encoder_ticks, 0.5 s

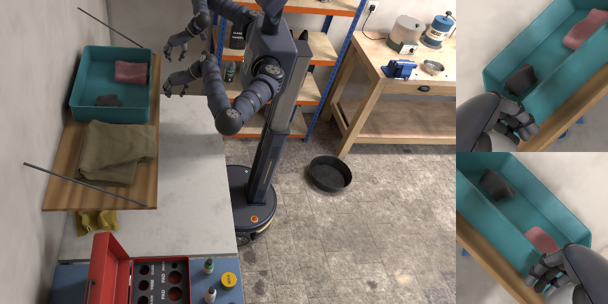R joints 92 47 -82 138 55 -86 78, 440 -102 1215, 10 3 -99, 97 22 11, 32, tips 15 23 124, 21 70 125, 4 70 125, -13 71 122, -28 73 109. L joints 94 57 -84 141 57 -83 76, 437 153 1215, 10 -2 -99, -98 16 -11, 32, tips 15 -23 124, 21 -70 125, 4 -70 125, -12 -71 122, -27 -73 109. Torso joints 857. Base. Camera 464 1384 2204, -16 -66 -73, -99 10 13
3094,2584,1110,3618,2679,1073,2938,32,15,23,124,21,70,125,4,70,125,-13,71,122,-28,73,109,3112,2702,1095,3652,2694,1107,2910,32,15,-23,124,21,-70,125,4,-70,125,-12,-71,122,-27,-73,109,857,0,0,2048

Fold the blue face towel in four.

3095,2585,1113,3617,2683,1071,2936,32,15,23,124,21,70,125,4,71,125,-13,71,122,-28,73,109,3114,2702,1097,3652,2697,1105,2908,32,15,-23,125,21,-70,125,4,-71,126,-12,-71,122,-27,-73,109,801,0,0,2048
